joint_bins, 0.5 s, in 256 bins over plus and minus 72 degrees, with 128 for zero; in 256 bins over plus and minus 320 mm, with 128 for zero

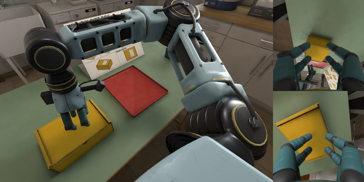R joints 113 39 -96 118 111 -85 -77, 373 -79 153, 0 7 -100, -91 42 3, 28, tips 19 -22 131, 19 23 131, -19 23 131, -19 -24 132. L joints 138 63 -123 114 132 -75 -125, 410 179 200, -2 -42 -91, 98 18 -11, 35, tips 19 25 131, 19 -26 131, -19 -26 131, -19 25 131. Torso joints 593. Base. Head -46 47. Camera 109 -56 493, 47 -49 -73, -71 -70 0

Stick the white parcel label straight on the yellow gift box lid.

131 150 124 130 126 132 169 59 128 128 128 128 127 128 128 127 128 128 129 128 128 128 128 128 128 128 128 79 128 128 128 128 128 128 128 128 128 128 128 128 128 128 128 128 128 128
